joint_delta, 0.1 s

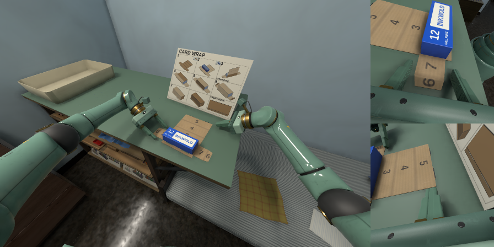R joints 59 23 -38 76 -120 72 -67, 653 -71 28, 30 76 -58, 93 -36 1, 0. L joints 75 36 -63 52 -97 113 -138, 569 208 15, -29 -76 -58, -93 36 0, 72. Torso joints 219. Base. Camera 199 14 456, 70 13 -70, 18 -98 0

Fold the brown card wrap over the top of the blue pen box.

R501499500498500500499500 L501495498497497498504480 B500500500
